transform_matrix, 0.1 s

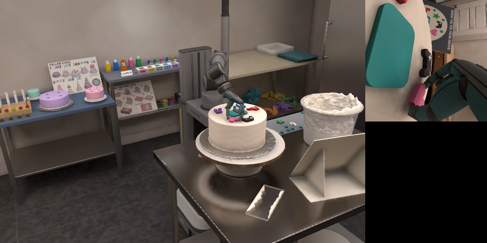R 642 -224 276, 37 -40 -84, 73 68 0, 22, tips 13 15 105, 13 63 106, 6 37 54. Base. Camera 1787 -978 895, -83 37 -42, 43 90 -4
matrix: -0.574 0.730 0.371 0.642 0.613 0.684 -0.396 -0.224 -0.543 0.000 -0.840 0.276; gripper: 0.022; thumb: 0.013 0.015 0.105; index: 0.013 0.063 0.106; middle: 0.006 0.037 0.054
base: 0.000 0.000 0.000

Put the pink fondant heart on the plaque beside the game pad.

matrix: -0.574 0.730 0.372 0.642 0.613 0.684 -0.395 -0.223 -0.543 0.001 -0.840 0.275; gripper: 0.008; thumb: 0.013 0.023 0.104; index: 0.014 0.056 0.105
